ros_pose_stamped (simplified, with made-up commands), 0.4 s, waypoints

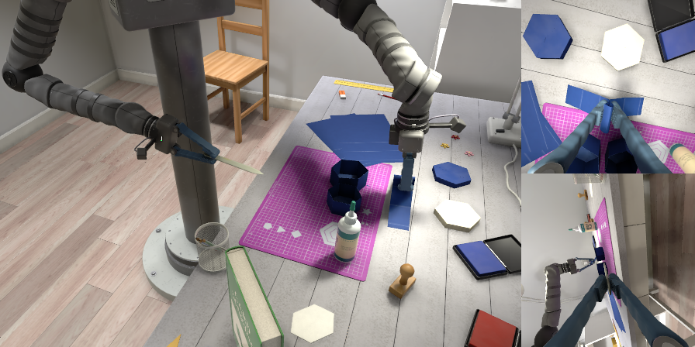R 353 -46 68, 74 62 -26, -20 -17 -96, 4. L 679 314 65, 9 8 -99, 69 -72 0, 3. Camera 1169 -333 667, -70 37 -61, 47 88 -1
right_pose: {position: {x: 0.3535, y: -0.0456, z: 0.0682}, orientation: {x: -0.721, y: 0.334, z: -0.257, w: 0.550}}
right_gripper: {position: 0.0037}
left_pose: {position: {x: 0.6793, y: 0.3142, z: 0.0647}, orientation: {x: -0.927, y: -0.371, z: -0.058, w: 0.022}}
left_gripper: {position: 0.0027}

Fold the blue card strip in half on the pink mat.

right_pose: {position: {x: 0.3535, y: -0.0456, z: 0.0683}, orientation: {x: -0.721, y: 0.334, z: -0.257, w: 0.550}}
right_gripper: {position: 0.0000}
left_pose: {position: {x: 0.6600, y: 0.2931, z: 0.1601}, orientation: {x: -0.929, y: -0.365, z: -0.060, w: 0.011}}
left_gripper: {position: 0.0057}
